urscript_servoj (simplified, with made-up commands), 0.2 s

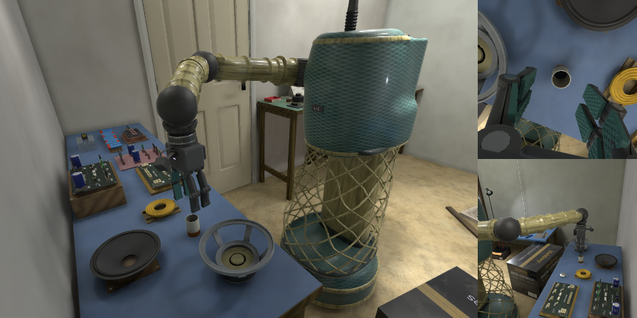R joints 98 5 80 68 101 84 -129, 847 169 118, -1 0 -100, 17 -98 0, 66. Torso joints 599. Camera 1029 689 463, -49 -77 -42, -84 55 -4
servoj([1.7071, 0.0933, 1.3917, 1.1856, 1.7672, 1.4724, -2.2472])
rq_move(105)
set_torso([0.599])

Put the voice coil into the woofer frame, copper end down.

servoj([1.7056, 0.0892, 1.3893, 1.1764, 1.7608, 1.4664, -2.2512])
